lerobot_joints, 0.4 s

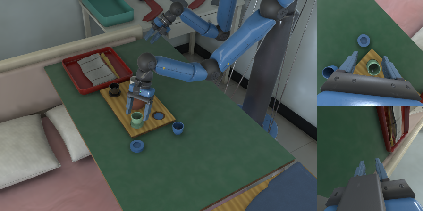R joints 4 -6 134 3 -86 -93, 502 -235 87, 67 0 -75, 75 0 67, 33. L joints 9 42 76 -14 -100 -145, 697 373 122, 25 29 -92, 75 -66 0, 71. Torso joints 547. Base. Camera 884 1376 1097, -20 -71 -67, -97 25 2
{"right_j1.pos": 4.3, "right_j2.pos": -5.6, "right_j3.pos": 133.7, "right_j4.pos": 3.1, "right_j5.pos": -86.4, "right_j6.pos": -93.5, "right_grip.pos": 35, "left_j1.pos": 9.4, "left_j2.pos": 42.4, "left_j3.pos": 76.2, "left_j4.pos": -14.4, "left_j5.pos": -100.5, "left_j6.pos": -145.5, "left_grip.pos": 75, "t1.pos": 546.9, "forward.pos": 0.0, "left.pos": 0.0, "turn_left.pos": 0.0}

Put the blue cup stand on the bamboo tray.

{"right_j1.pos": 4.3, "right_j2.pos": -5.6, "right_j3.pos": 133.7, "right_j4.pos": 3.1, "right_j5.pos": -86.4, "right_j6.pos": -93.5, "right_grip.pos": 35, "left_j1.pos": 13.2, "left_j2.pos": 46.6, "left_j3.pos": 64.3, "left_j4.pos": -14.8, "left_j5.pos": -94.2, "left_j6.pos": -140.0, "left_grip.pos": 75, "t1.pos": 546.9, "forward.pos": 0.0, "left.pos": -0.1, "turn_left.pos": 0.0}
